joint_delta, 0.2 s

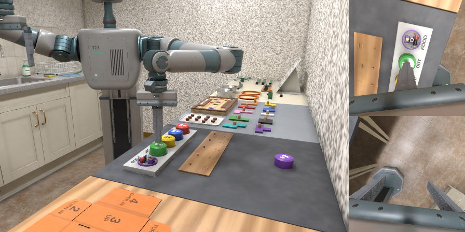R joints 128 56 -99 124 -60 97 -112, 441 -279 315, 0 0 -100, 0 -100 0, 128. L joints 83 48 -84 107 -94 92 -125, 586 265 73, -1 0 -100, -6 -100 0, 0. Torso joints 696. Base. Camera 1416 322 387, -96 0 -27, 0 100 0

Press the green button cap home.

L495501498501495495501500 B500500500
